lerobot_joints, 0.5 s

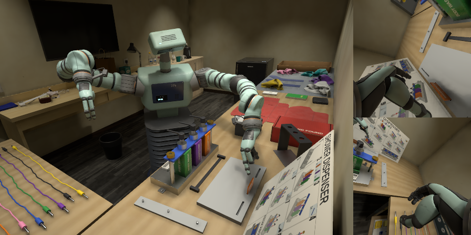R joints 121 92 -83 99 118 -83 55, 573 -327 280, 0 0 -100, 100 9 0, 36, tips 13 15 104, 20 63 106, 5 64 105. L joints 102 42 -76 44 107 -58 -11, 783 193 119, 23 25 -94, -72 70 1, 58, tips 13 9 104, 13 -87 104, 5 -36 62. Torso joints 147. Base. Camera 1297 -126 544, -91 13 -40, 17 98 -6
{"right_j1.pos": 120.8, "right_j2.pos": 92.1, "right_j3.pos": -82.9, "right_j4.pos": 99.4, "right_j5.pos": 118.5, "right_j6.pos": -83.5, "right_j7.pos": 55.3, "right_grip.pos": 45, "right_thumb_x.pos": 12.8, "right_thumb_y.pos": 14.7, "right_thumb_z.pos": 104.1, "right_index_x.pos": 20.3, "right_index_y.pos": 63.5, "right_index_z.pos": 105.6, "right_middle_x.pos": 5.3, "right_middle_y.pos": 63.9, "right_middle_z.pos": 105.3, "left_j1.pos": 101.9, "left_j2.pos": 42.4, "left_j3.pos": -76.0, "left_j4.pos": 43.9, "left_j5.pos": 107.3, "left_j6.pos": -58.3, "left_j7.pos": -11.3, "left_grip.pos": 72, "left_thumb_x.pos": 12.5, "left_thumb_y.pos": 8.6, "left_thumb_z.pos": 103.8, "left_index_x.pos": 12.7, "left_index_y.pos": -87.4, "left_index_z.pos": 104.3, "left_middle_x.pos": 5.3, "left_middle_y.pos": -36.5, "left_middle_z.pos": 62.2, "t1.pos": 147.0, "forward.pos": 0.0, "left.pos": 0.0, "turn_left.pos": 0.0}

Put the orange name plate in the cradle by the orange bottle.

{"right_j1.pos": 120.8, "right_j2.pos": 92.1, "right_j3.pos": -82.9, "right_j4.pos": 99.4, "right_j5.pos": 118.5, "right_j6.pos": -83.5, "right_j7.pos": 55.3, "right_grip.pos": 45, "right_thumb_x.pos": 13.0, "right_thumb_y.pos": 14.9, "right_thumb_z.pos": 104.0, "right_index_x.pos": 19.5, "right_index_y.pos": 62.7, "right_index_z.pos": 104.9, "right_middle_x.pos": 5.2, "right_middle_y.pos": 64.0, "right_middle_z.pos": 105.3, "left_j1.pos": 100.2, "left_j2.pos": 42.2, "left_j3.pos": -79.6, "left_j4.pos": 44.7, "left_j5.pos": 107.2, "left_j6.pos": -53.4, "left_j7.pos": -12.0, "left_grip.pos": 72, "left_thumb_x.pos": 12.6, "left_thumb_y.pos": 8.9, "left_thumb_z.pos": 103.4, "left_index_x.pos": 12.7, "left_index_y.pos": -87.4, "left_index_z.pos": 104.3, "left_middle_x.pos": 5.3, "left_middle_y.pos": -36.3, "left_middle_z.pos": 61.9, "t1.pos": 146.7, "forward.pos": -0.1, "left.pos": 0.0, "turn_left.pos": 0.0}
